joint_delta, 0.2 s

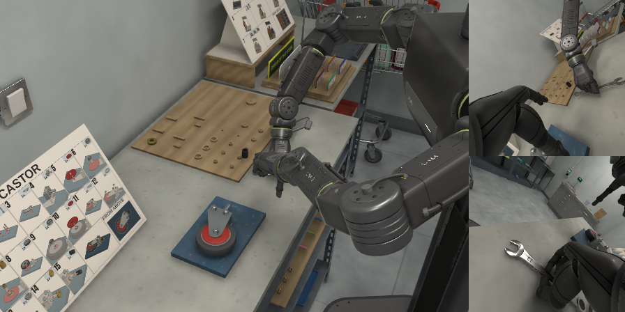R joints 59 62 -105 102 105 -26 -64, 382 -213 -3, 0 0 -100, 16 99 0, 2, tips 15 27 89, 15 48 91, 5 36 57, -9 33 51, -17 33 46. L joints 81 35 -111 113 27 -22 54, 448 -34 145, 14 -26 -95, -42 86 -30, 81, tips 13 10 103, 20 -86 105, 5 -90 106, -8 -34 55, -18 -33 50. Torso joints 840. Base. Camera 580 904 938, -4 -79 -61, -100 5 0

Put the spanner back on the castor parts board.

R500502500501500499499498t501505498i501495498m500500499r500500499l500500499 L500500500500500500500499t500500500i500497499m500500500r500500500l500500499 B500500500
